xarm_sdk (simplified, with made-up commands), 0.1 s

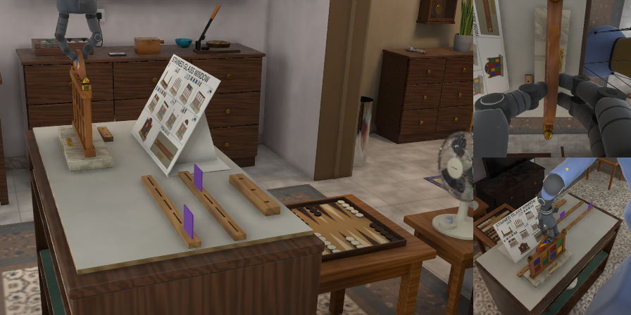R 557 -23 314, -3 -1 -100, -100 2 3, 9, tips 0 -16 176, 15 15 178, -15 15 178. Base. Camera 349 -1748 610, 36 87 -34, 93 -37 4
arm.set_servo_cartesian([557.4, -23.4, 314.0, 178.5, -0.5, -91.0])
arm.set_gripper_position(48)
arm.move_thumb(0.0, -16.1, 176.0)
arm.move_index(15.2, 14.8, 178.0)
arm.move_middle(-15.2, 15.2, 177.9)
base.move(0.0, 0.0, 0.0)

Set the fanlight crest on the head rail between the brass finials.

arm.set_servo_cartesian([557.9, -23.9, 309.4, 178.5, -0.4, -91.0])
arm.set_gripper_position(0)
arm.move_thumb(0.0, -3.2, 170.4)
arm.move_index(15.2, 3.3, 173.6)
arm.move_middle(-15.2, 4.2, 173.9)
